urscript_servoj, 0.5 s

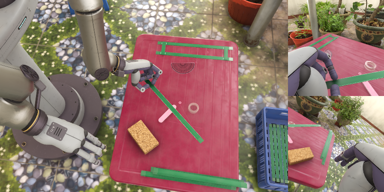R joints -3 46 123 35 -32 -41, 486 -210 712, 0 0 -100, 100 0 0, 106, tips 16 -12 136, 28 115 137, 5 116 138, -18 116 134. L joints -14 86 88 56 -56 23, 585 97 562, 51 -26 -82, -44 -90 1, 0, tips 18 -37 113, 24 -62 114, 6 -32 81, -11 -28 71. Camera 764 -313 1406, -21 39 -90, 93 36 -6
servoj([-0.0566, 0.7996, 2.1505, 0.6193, -0.5583, -0.7134]) # right
rq_move(0) # right
set_thumb([0.016, -0.012, 0.136]) # right
set_index([0.028, 0.115, 0.137]) # right
set_middle([0.005, 0.116, 0.138]) # right
set_ring([-0.018, 0.116, 0.134]) # right
servoj([-0.2490, 1.4926, 1.5297, 0.9801, -0.9711, 0.3951]) # left
rq_move(255) # left
set_thumb([0.018, -0.037, 0.113]) # left
set_index([0.024, -0.062, 0.114]) # left
set_middle([0.006, -0.032, 0.081]) # left
set_ring([-0.011, -0.028, 0.071]) # left

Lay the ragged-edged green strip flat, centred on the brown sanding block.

servoj([-0.0565, 0.7995, 2.1509, 0.6181, -0.5588, -0.7123]) # right
servoj([-0.4857, 1.5711, 1.4965, 1.2200, -1.0065, 0.4066]) # left
rq_move(254) # left
set_thumb([0.018, -0.041, 0.110]) # left
set_index([0.024, -0.056, 0.110]) # left
set_middle([0.005, -0.032, 0.079]) # left
set_ring([-0.011, -0.028, 0.070]) # left
